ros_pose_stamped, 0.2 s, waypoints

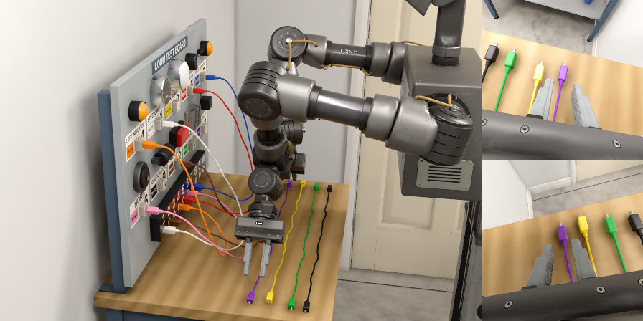R 431 -264 51, -2 -67 -74, -100 3 0, 27. L 449 284 53, 2 67 -74, 100 -3 0, 27. Base. Camera 255 1610 890, 16 -91 -39, -99 -17 0
right_pose: {position: {x: 0.4305, y: -0.2638, z: 0.0507}, orientation: {x: 0.649, y: -0.670, z: 0.249, w: 0.260}}
right_gripper: {position: 0.0268}
left_pose: {position: {x: 0.4492, y: 0.2842, z: 0.0527}, orientation: {x: -0.671, y: -0.649, z: -0.257, w: 0.250}}
left_gripper: {position: 0.0268}
base: {forward: 0.0000, left: 0.0000, turn_left: 0.000}

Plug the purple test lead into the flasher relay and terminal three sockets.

right_pose: {position: {x: 0.4314, y: -0.2662, z: 0.0485}, orientation: {x: 0.652, y: -0.669, z: 0.247, w: 0.257}}
left_pose: {position: {x: 0.4506, y: 0.2866, z: 0.0491}, orientation: {x: -0.674, y: -0.646, z: -0.258, w: 0.248}}
base: {forward: 0.0004, left: 0.0000, turn_left: 0.000}
